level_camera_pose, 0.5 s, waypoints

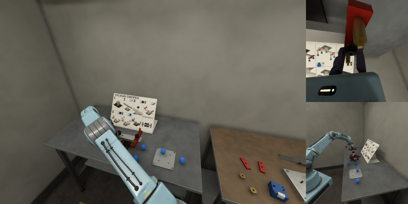R -414 621 687, -7 93 36, -98 0 -19, 28. Base. Camera 747, 0 50 87, 100 0 0
R396655422493593536402500481028 B500500500

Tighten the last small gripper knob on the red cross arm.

R396655423509593536402501521000
